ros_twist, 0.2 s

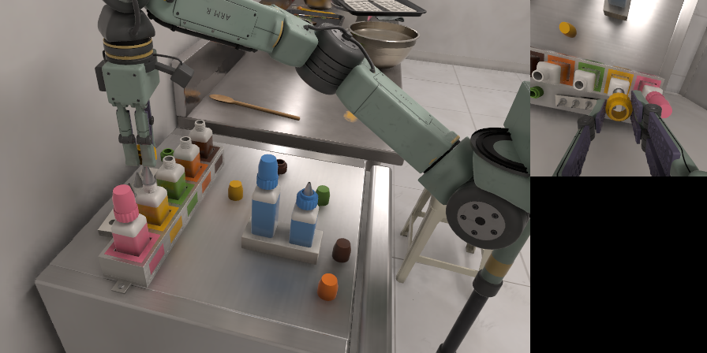R 780 104 195, 1 0 -100, -23 97 0, 34. Base. Camera 466 581 538, 19 -79 -58, -96 -26 5

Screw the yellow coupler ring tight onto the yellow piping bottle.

twist: {linear: {x: 0.004, y: 0.000, z: -0.105}, angular: {x: 0.00, y: 0.00, z: 0.00}}
gripper: {position: 0.024}
cmd_vel: {linear: {x: 0.000, y: 0.000}, angular: {z: 0.00}}
